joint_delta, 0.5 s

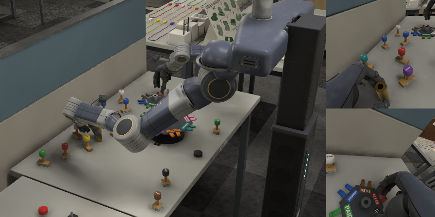R joints 64 55 -89 92 23 -70 76, 552 -322 66, 12 14 -98, 77 -64 0, 42, tips 15 18 124, 24 75 125, 6 76 125, -10 40 66, -21 39 59. L joints 28 57 -68 46 94 -60 -31, 598 99 36, -28 -34 -90, -76 64 0, 18, tips 15 -28 124, 24 -60 126, 6 -62 125, -10 -41 66, -21 -39 59. Torso joints 598. Base. Camera -366 1414 1005, 41 -78 -47, -89 -46 1

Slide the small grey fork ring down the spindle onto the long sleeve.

R500500500500500500500501t500500500m500500500r500500500l500500500 L520526506553486471556482t500487498i498505498m500506498r500500495l501500496 B500500500
